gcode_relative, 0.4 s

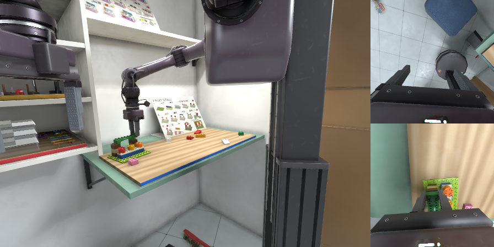R 525 -270 107, 0 0 -100, -89 46 0, 30. L 348 351 259, 0 0 -100, 0 -100 0, 110. Base. Camera 100 560 308, 19 -97 -17, -98 -19 -4

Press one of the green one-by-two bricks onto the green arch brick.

T1 G91 G1 X0.9 Y2.1 Z-10.4 A0.0 B-0.4 C-0.1 S0.0
